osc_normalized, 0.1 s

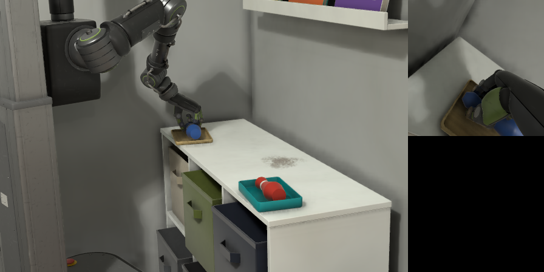R 483 51 25, 4 8 -100, 88 -47 0, 22, tips 16 32 112, 26 71 114, 7 68 114, -12 46 62, -26 44 57. Camera -742 -1693 546, 57 78 -25, 80 -60 -4

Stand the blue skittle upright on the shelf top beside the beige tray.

[0.000, 0.000, 0.062, 0.000, 0.000, 0.000, 0.84, 0.000, 0.000, 0.000, 0.001, -0.007, -0.006, 0.000, -0.008, -0.004, 0.000, 0.000, -0.009, 0.001, 0.000, -0.009]
